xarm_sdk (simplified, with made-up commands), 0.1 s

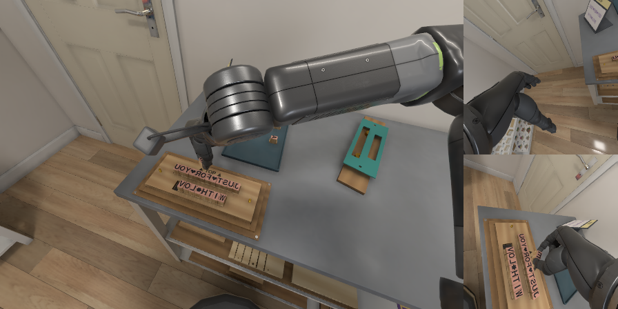R 463 -20 89, 0 0 -100, 96 30 0, 7, tips 15 31 124, 16 61 125, 7 45 62, -10 43 56, -22 42 51. L 385 334 275, 0 0 -100, -100 0 0, 96, tips 15 12 123, 21 -106 124, 4 -106 125, -13 -107 122, -28 -104 102. Base. Head -12 35. Camera 199 -17 404, 64 -17 -75, -20 -98 5
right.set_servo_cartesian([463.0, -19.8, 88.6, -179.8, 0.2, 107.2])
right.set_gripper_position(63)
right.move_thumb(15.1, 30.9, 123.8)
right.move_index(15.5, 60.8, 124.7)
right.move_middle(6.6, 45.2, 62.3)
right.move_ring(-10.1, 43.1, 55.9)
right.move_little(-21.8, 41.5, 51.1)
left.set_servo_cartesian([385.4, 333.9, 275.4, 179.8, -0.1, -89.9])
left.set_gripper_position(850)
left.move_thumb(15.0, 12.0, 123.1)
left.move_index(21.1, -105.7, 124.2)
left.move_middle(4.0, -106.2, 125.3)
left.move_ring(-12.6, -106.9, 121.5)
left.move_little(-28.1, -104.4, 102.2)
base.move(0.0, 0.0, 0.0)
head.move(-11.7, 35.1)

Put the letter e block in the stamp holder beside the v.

right.set_servo_cartesian([456.7, 11.8, 86.5, -179.9, 0.0, 85.9])
right.set_gripper_position(0)
right.move_thumb(16.2, 43.2, 120.4)
right.move_index(17.4, 48.4, 120.4)
right.move_middle(6.6, 45.2, 62.2)
right.move_ring(-10.2, 43.4, 55.6)
right.move_little(-21.2, 41.1, 51.4)
left.set_servo_cartesian([385.2, 334.2, 276.0, 179.9, -0.1, -90.0])
base.move(-0.2, -0.1, 0.0)
head.move(-11.6, 35.0)
